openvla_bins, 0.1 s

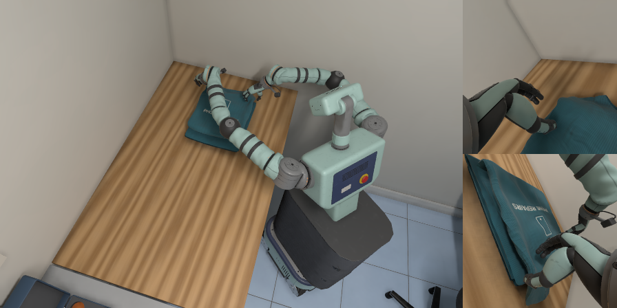R 105 -276 1607, -8 43 90, -100 1 -9, 44, tips 12 11 104, 18 67 105, 4 68 105. L -139 -349 1639, 10 41 91, 78 53 -33, 44, tips 13 -11 105, 18 -68 105, 3 -68 105. Base. Camera 2061, 5 -55 -83

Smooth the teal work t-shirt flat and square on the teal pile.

130 128 122 128 124 122 154 127 127 128 127 129 128 128 128 128 132 128 123 125 130 139 151 128 128 128 128 128 128 128 128 128 128 128 128
